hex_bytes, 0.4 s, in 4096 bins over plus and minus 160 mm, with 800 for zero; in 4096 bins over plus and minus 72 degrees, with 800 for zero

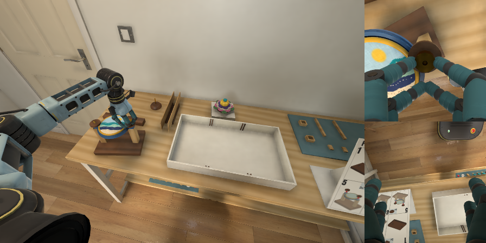R 426 310 35, 0 100 0, -94 0 34, 112, tips 19 -66 131, 19 66 131, -19 66 131, -19 -66 131. L -252 503 475, 0 100 -1, 89 0 -46, 19, tips 19 17 130, 19 -18 131, -19 -4 126, -19 6 126. Base. Head 20 46. Camera 681, 0 72 70, 100 0 0

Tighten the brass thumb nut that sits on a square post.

8008008008008008000008008008008008008008008008008008008008017D87FC8007FF8FEF54800800800800800800800800800800800800800800800800800
